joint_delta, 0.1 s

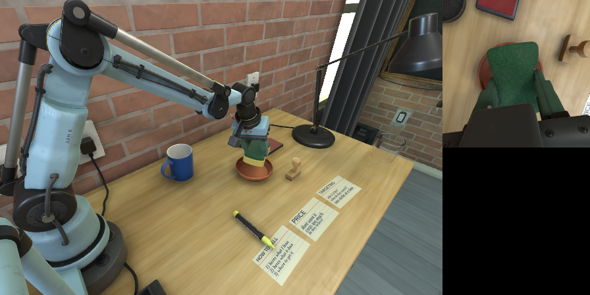R joints 4 29 123 0 70 -32, 502 -36 988, 34 -2 -94, 43 -89 18, 48. Camera 58 -374 1384, 54 61 -58, 75 -66 0

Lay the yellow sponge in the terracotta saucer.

R500505508500499500498
